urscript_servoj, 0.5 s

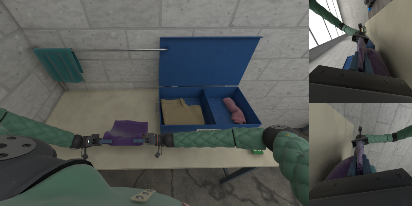R joints 60 17 -118 97 25 31 90, 416 259 112, -36 93 0, -36 -14 92, 13. L joints 41 82 -112 108 27 59 73, 363 396 112, 36 -93 0, 36 14 -92, 12. Torso joints 923. Base. Head 20 49. Camera 134 34 859, 61 22 -76, 34 -94 0
servoj([1.0426, 0.2927, -2.0645, 1.6960, 0.4400, 0.5461, 1.5683]) # right
rq_move(225) # right
servoj([0.7176, 1.4229, -1.9495, 1.8891, 0.4738, 1.0298, 1.2781]) # left
rq_move(227) # left
set_torso([0.923])
set_base([0.000, 0.000, 0.0000])
set_head([0.3506, 0.8510])

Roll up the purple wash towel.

servoj([0.9915, 0.3237, -1.9855, 1.7125, 0.2847, 0.5109, 1.2863]) # right
rq_move(233) # right
servoj([0.6756, 1.4393, -1.8984, 1.9036, 0.4629, 1.0246, 0.8848]) # left
rq_move(234) # left
set_base([0.000, 0.000, 0.0003])
